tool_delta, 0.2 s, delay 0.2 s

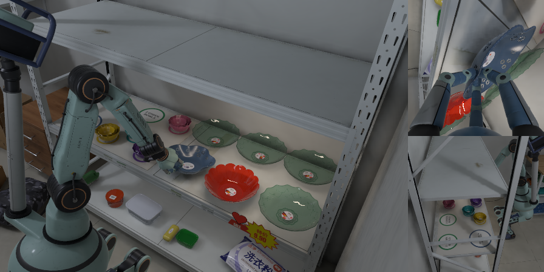R -82 995 1162, 35 81 47, 48 -58 65, 0, tips 0 -9 146, 7 5 145, -4 4 146. Base. Camera 1070, 2 58 82, 100 -4 0

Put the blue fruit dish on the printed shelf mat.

R501540447500500500515t500518489i479487484m521486482 B500500500
